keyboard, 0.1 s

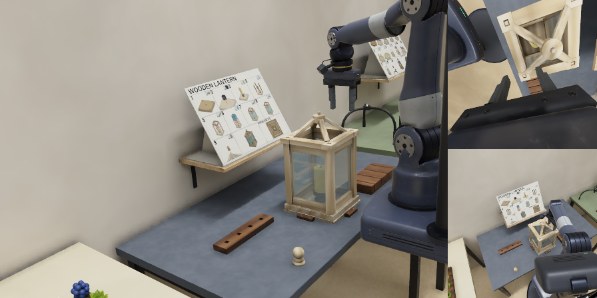R 358 370 1469, 0 100 1, -75 0 66, 57. Base. Camera 1462, -3 31 95, 100 9 0

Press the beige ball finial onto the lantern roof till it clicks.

> a12 f10 s22
